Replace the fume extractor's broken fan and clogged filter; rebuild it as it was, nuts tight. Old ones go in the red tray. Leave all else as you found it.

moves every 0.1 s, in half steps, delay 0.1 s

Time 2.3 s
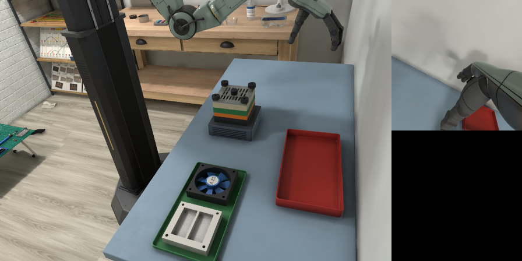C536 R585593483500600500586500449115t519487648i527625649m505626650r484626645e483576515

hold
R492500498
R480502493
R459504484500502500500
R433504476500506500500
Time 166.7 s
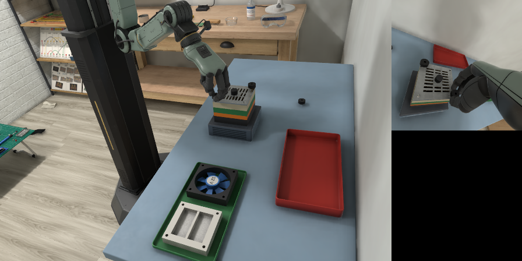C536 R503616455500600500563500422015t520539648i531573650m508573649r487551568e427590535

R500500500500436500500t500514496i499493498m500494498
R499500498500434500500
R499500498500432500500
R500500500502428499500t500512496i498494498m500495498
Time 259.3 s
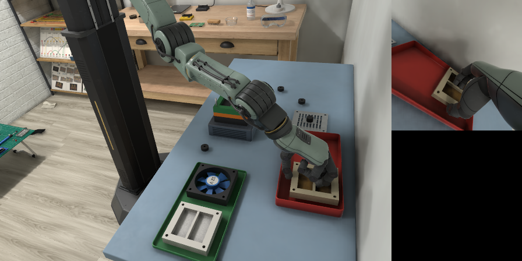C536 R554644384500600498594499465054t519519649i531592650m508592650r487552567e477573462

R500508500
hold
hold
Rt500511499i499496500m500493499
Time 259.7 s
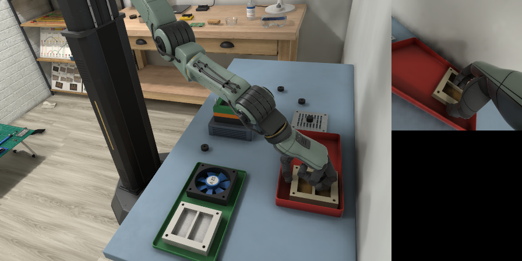C536 R554647384500600498594499465054t519519649i531592650m508592650r487552567e477572461

R500502500t500504500i500499500m500498500
R500500500t500499500i500501500m500501500
hold
R500498500i500501500m500501500
R499496503t500499500i500501500m500501500
R501488502t500497500i500503500m500503500
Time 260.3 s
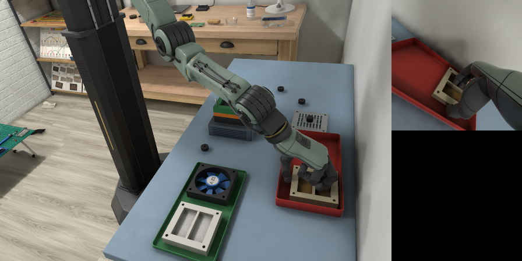C536 R554646384500600498594499465058t519517649i531594650m508594650r487552567e477573461

R500476500t500496500i500504500m500504500
R498456501t500498500i500503500r500499503
R495442507r500499506
R491436521t500497500i500504500m500504500r500499506
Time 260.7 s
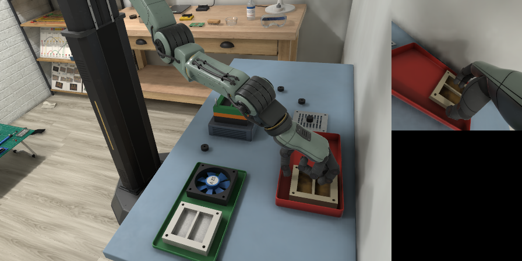C536 R554639384501600498594499465065t519514649i531597650m509598650r487551569e476575463

R487436533t500494500i500507500m500507500r500499507
R483440539t500491500i500510500m500509500r500499506
R479444549t500490500i500510500m500510500r500498505
R473448557503500501500t500489500i499510500m500511500
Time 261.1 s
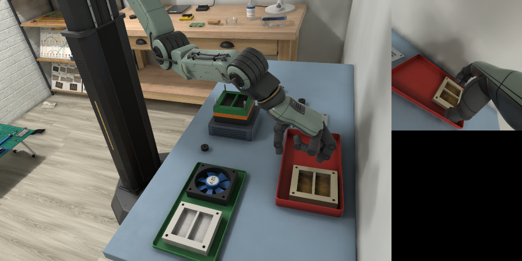C536 R550625392501600497593498464081t519506649i531606650m509606650r487549578e473582469

R470452561t500489500i499510500m500511500
R467456572503502501500t500489499i500508500m500511499
R463462584t501490499i500506501m500510500
R458472591i500505500
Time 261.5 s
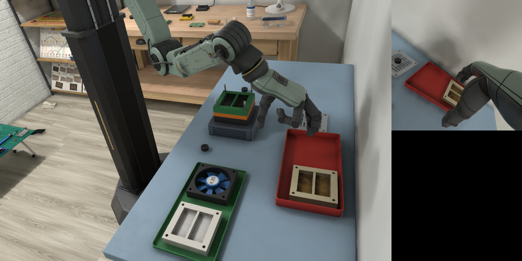C536 R543615406501600497593498463109t519492648i531619650m509621650r487548579e468591478

R454484600504500502500i500505499
R452494606504502502500
R451500607
R451502608
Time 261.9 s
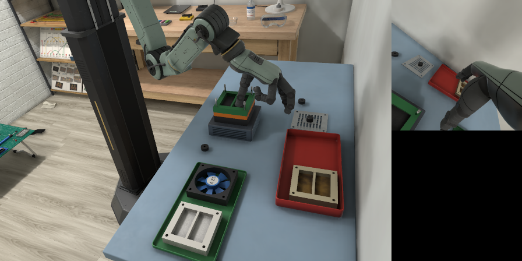C536 R533611428501600497593498462115t520487648i531623650m509625650r487548579e460601492

R451504608503500501500
R453504603504502502500
R458504591504502502500
R467504572
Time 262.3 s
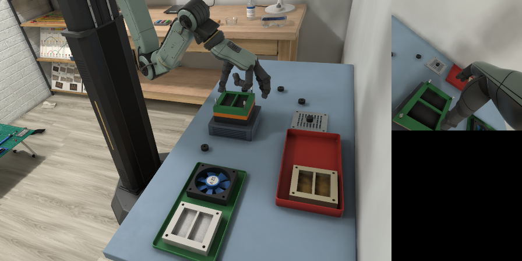C536 R523612451501600498592498461115t520487647i531622650m509625650r487548579e450608509

R478504550
R488502528
R496502509503500501500
hold
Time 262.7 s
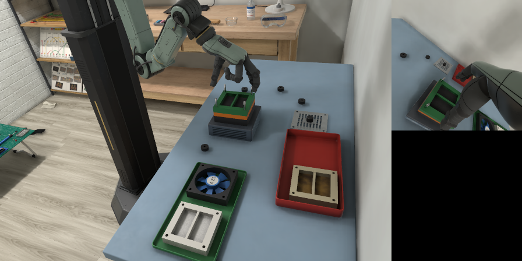C536 R518612461501600498592499461115t520487647i531622650m509625650r487548579e443610517

hold
hold
hold
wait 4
R500510500
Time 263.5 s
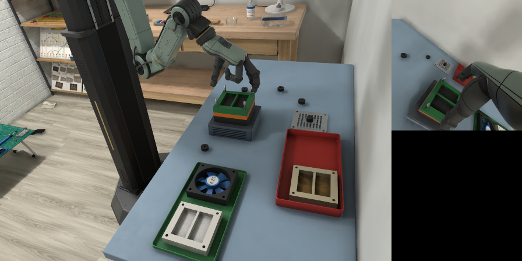C536 R518612460501600499592499461115t520487647i531622650m509625650r487548579e443610517

R501524502
R499544503
R498558501
R498554501
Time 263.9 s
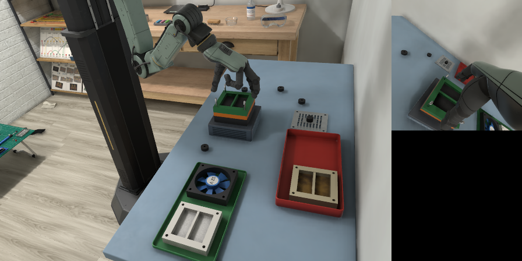C536 R518619461501600499592499461115t520487647i531622650m509625650r487548579e441611520

R500540500
R500524500
R500512500499498498500
Ri500503499
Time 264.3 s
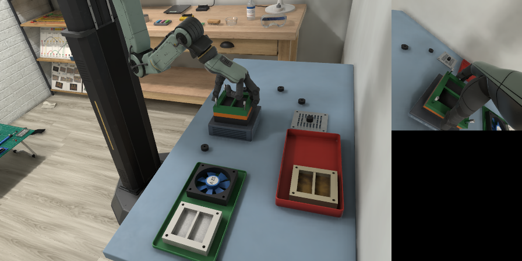C536 R518627461501600499592499461115t520487647i531623650m509625650r487548579e437611524

Ri500504499
hold
Rt499508501i500501500m499497499
Rt499509501i500499500m499496499
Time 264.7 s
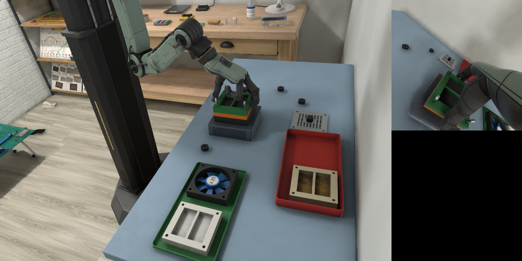C536 R518627461501600499592498461115t520487648i531626649m509625650r487548579e437611524

Rt500505501m500496500
Rt500499500m500494500
Rt501512502i500497501m500495501
Rt501533503i500490503m500488501r500501497
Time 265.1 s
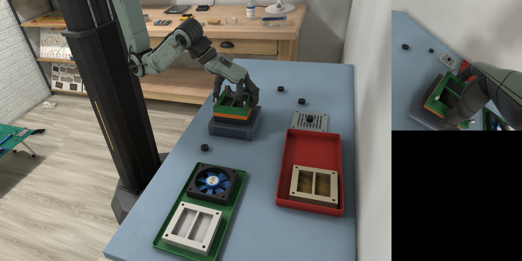C536 R518627461502600499592498461111t519490648i530623650m508620650r487548579e437611524

Rt502550500i499482504m500480500r500500496
Rt502550499i499480504m500478499
R500498500t502547499r500500497
R500490500t502546499r500500497
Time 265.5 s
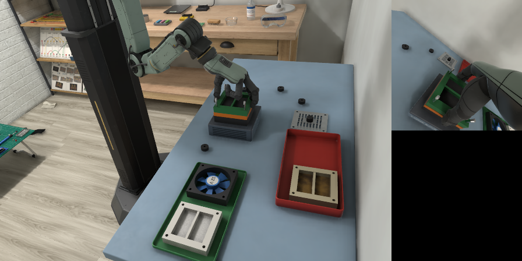C536 R518627461502600499592498461107t520495649i531623650m508620650r487548576e437611524

R502474499t502547499r500500497
R502454499i499479504r500501497
R500442500r500501497
R500440500
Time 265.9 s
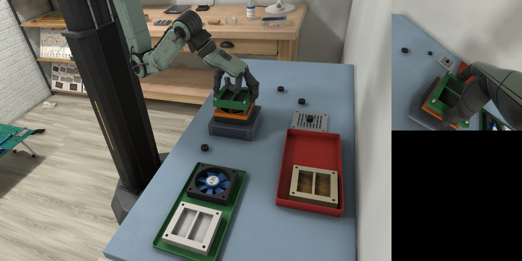C536 R518620461502600499592498461107t520495649i531622650m508620650r487549571e439611522

R505450504i499480504r500501497
R513466511
R528482525
R545494543r500502499
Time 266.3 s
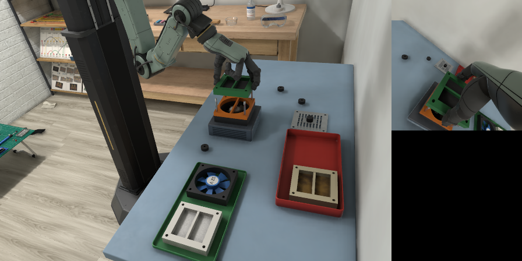C536 R520611462501600499592498461107t519495649i531622650m508620650r487550568e444610517

R561498557
R574498568
R578500573
R576502572502500499500
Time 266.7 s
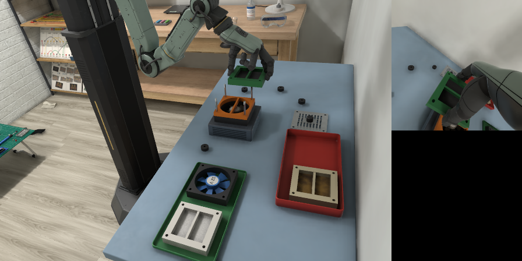C536 R534610476501600499592499461107t519495649i531622650m508620650r487552567e448610518

R567508565
R556518553
R540536537
R520554519
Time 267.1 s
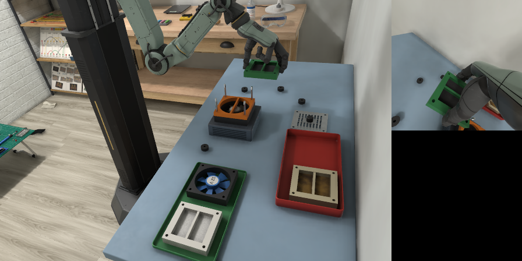C536 R548614489501600499592499461107t519495649i531622650m508620650r487552567e454609520

R507568508
R500574500
R497576499
R497576499
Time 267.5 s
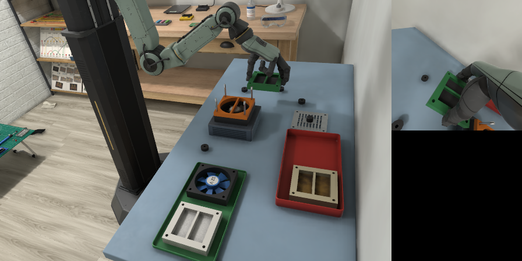C536 R550629491501600500592499461107t519495649i531622650m508620650r487552567e449610523

R497568499
R497556499
R498538497
R499520498
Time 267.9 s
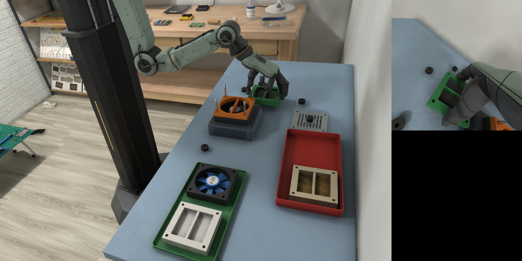C536 R550642491501600500592499461107t519495649i531622650m508620650r487552567e443611525

R497508499
hold
R500500500
hold
hold
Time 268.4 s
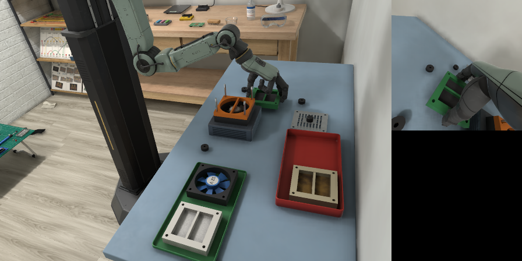C536 R550644491501600500592499461107t519495649i531622650m508620650r487552567e441611525

hold
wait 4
R498514501501500497500
R497528499
R497524499502500496500
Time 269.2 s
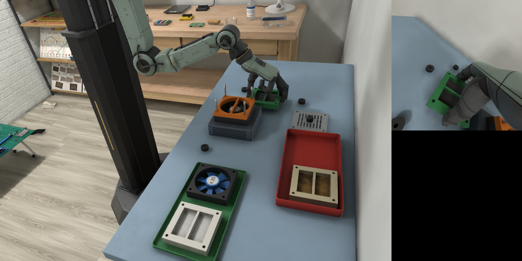C536 R550645491502600500592498461107t519495649i531622650m508620650r487552567e441611526

R500512500t504547499
R498506501502502499500
hold
hold
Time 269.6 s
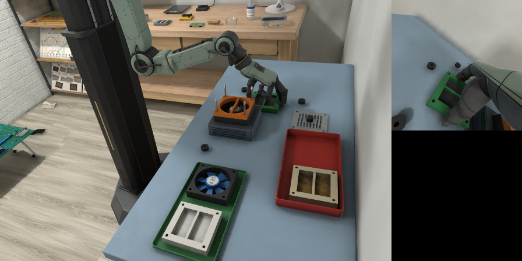C536 R550649491504600502592497461107t520494649i531622650m508620650r487552567e439611526

R500500500t502536501i499486503m499484500
Rt501512502i500496502m500494501
R500498500t500499500i500501500m500501500
R500496500
Ri500502500m500501500
R500494500t500501501m500501500
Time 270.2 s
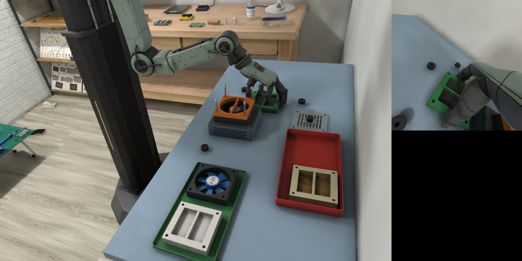C536 R550649491503600502592497460112t520491648i531623650m508621650r487552567e439611526

R500488500t500498500m500503500
R500478500m500504500
R500458500t500498499m500503500r500500501
R499438498t500497499i500502499r500498505
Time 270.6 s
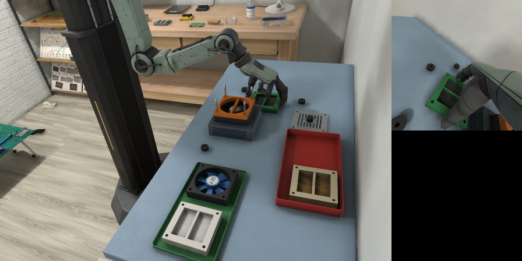C536 R550646491504600502592497460114t519490648i531623650m508624650r487552567e440611526

R498422497r500499506
R494414494r500499506
R479410480r500499506
R463414464r500498505
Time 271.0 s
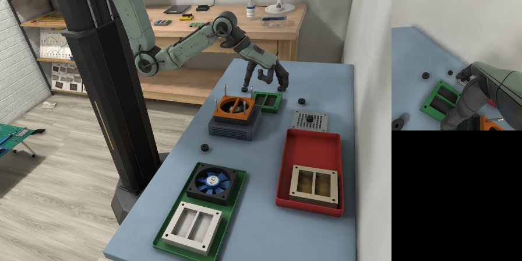C536 R549630490504600501592497460115t519487647i531621651m508625650r487551574e444611524

R443428445499500503500r500498504
R427444429
R418466420499498503500
R418486420499498505500
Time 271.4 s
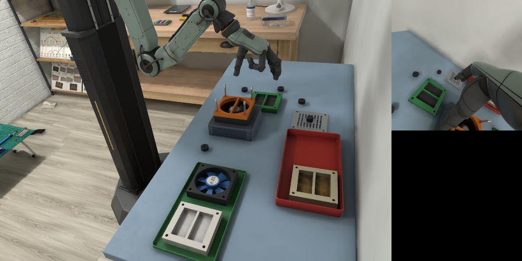C536 R537614479504600501592497460115t519487647i531620651m508625650r487548579e447610520

R425496430
R439500443
R459502461
R476502479
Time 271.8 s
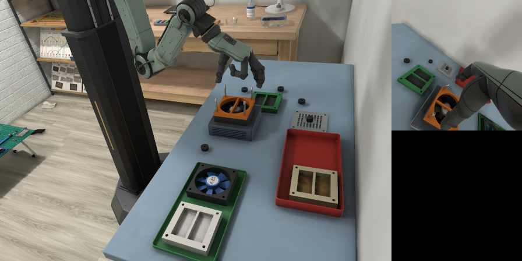C536 R521612464502600500592498461115t519487647i530620651m508625650r487548579e444610517

R490502490
hold
R500500500498500501500
hold
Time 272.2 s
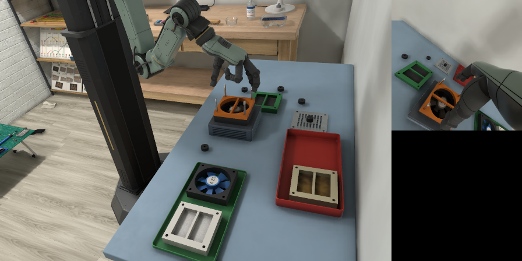C536 R518612461502600500592498461115t519487647i530620651m508625650r487548579e443610517

hold
hold
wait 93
R500510500
R500524500500502500500
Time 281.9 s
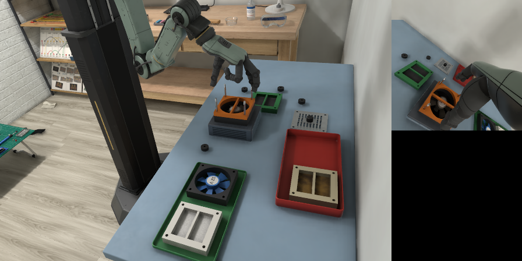C536 R518612461501600499592498461115t519487647i530620651m508625650r487548579e443610517

R500546500
R500562500
R500568500
R500564500
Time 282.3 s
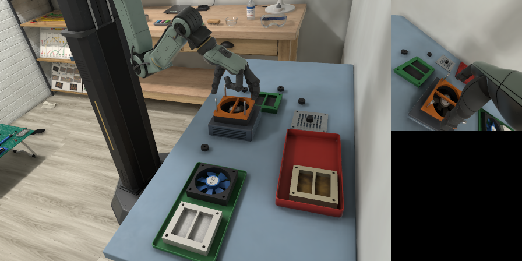C536 R518621461501600500592499461115t519487647i530620651m508625650r487548579e439611521

R500546500
R498526501
R500512500i500505498
Ri500506498
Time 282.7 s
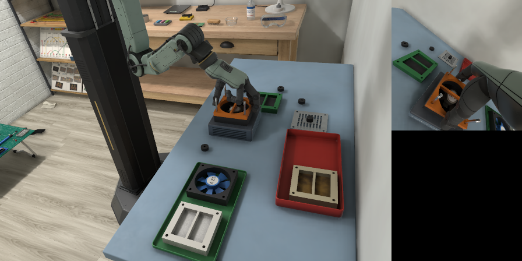C536 R518631461501600500592498461115t519487647i531621650m508625650r487548579e435612526

hold
Rt500506501i500503499m500499500
Rt500509501i500501500m500495500
hold
